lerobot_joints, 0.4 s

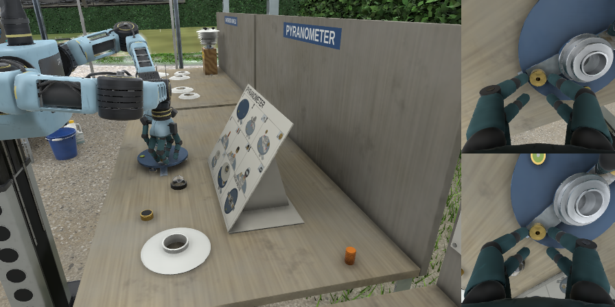R joints 87 24 -100 105 -95 80 -147, 405 -28 54, 0 0 -100, 67 75 0, 28, tips 19 -22 131, 19 22 131, -19 22 131, -19 -22 131. L joints 108 38 -123 122 -89 65 -38, 374 121 53, 0 0 -100, -47 -88 0, 28, tips 19 22 131, 19 -22 131, -19 -22 131, -19 22 131. Torso joints 720. Base. Camera 436 -1040 498, 16 90 -41, 98 -19 -3
{"right_j1.pos": 86.9, "right_j2.pos": 23.6, "right_j3.pos": -99.7, "right_j4.pos": 104.5, "right_j5.pos": -95.4, "right_j6.pos": 80.3, "right_j7.pos": -146.6, "right_grip.pos": 25, "right_thumb_x.pos": 18.5, "right_thumb_y.pos": -21.9, "right_thumb_z.pos": 131.1, "right_index_x.pos": 18.6, "right_index_y.pos": 22.1, "right_index_z.pos": 131.2, "right_middle_x.pos": -18.6, "right_middle_y.pos": 21.8, "right_middle_z.pos": 130.8, "right_ring_x.pos": -18.6, "right_ring_y.pos": -21.9, "right_ring_z.pos": 130.9, "left_j1.pos": 107.7, "left_j2.pos": 38.1, "left_j3.pos": -122.6, "left_j4.pos": 122.1, "left_j5.pos": -89.3, "left_j6.pos": 64.5, "left_j7.pos": -37.9, "left_grip.pos": 25, "left_thumb_x.pos": 19.0, "left_thumb_y.pos": 22.1, "left_thumb_z.pos": 130.8, "left_index_x.pos": 18.6, "left_index_y.pos": -22.3, "left_index_z.pos": 131.5, "left_middle_x.pos": -18.6, "left_middle_y.pos": -21.9, "left_middle_z.pos": 130.9, "left_ring_x.pos": -18.6, "left_ring_y.pos": 22.2, "left_ring_z.pos": 130.9, "t1.pos": 720.4, "forward.pos": 0.0, "left.pos": 0.0, "turn_left.pos": 0.0}

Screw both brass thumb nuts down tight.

{"right_j1.pos": 84.6, "right_j2.pos": 28.9, "right_j3.pos": -97.8, "right_j4.pos": 107.1, "right_j5.pos": -94.0, "right_j6.pos": 76.6, "right_j7.pos": -126.8, "right_grip.pos": 6, "right_thumb_x.pos": 18.5, "right_thumb_y.pos": -17.5, "right_thumb_z.pos": 131.4, "right_index_x.pos": 18.6, "right_index_y.pos": 17.1, "right_index_z.pos": 131.2, "right_middle_x.pos": -18.6, "right_middle_y.pos": 17.8, "right_middle_z.pos": 130.8, "right_ring_x.pos": -18.6, "right_ring_y.pos": -17.9, "right_ring_z.pos": 130.9, "left_j1.pos": 107.8, "left_j2.pos": 44.2, "left_j3.pos": -124.2, "left_j4.pos": 125.7, "left_j5.pos": -95.1, "left_j6.pos": 59.5, "left_j7.pos": -63.4, "left_grip.pos": 6, "left_thumb_x.pos": 19.0, "left_thumb_y.pos": 17.6, "left_thumb_z.pos": 129.9, "left_index_x.pos": 18.6, "left_index_y.pos": -15.4, "left_index_z.pos": 130.1, "left_middle_x.pos": -18.6, "left_middle_y.pos": -15.9, "left_middle_z.pos": 129.9, "left_ring_x.pos": -18.6, "left_ring_y.pos": 16.1, "left_ring_z.pos": 130.0, "t1.pos": 721.0, "forward.pos": 0.0, "left.pos": -0.1, "turn_left.pos": 0.0}
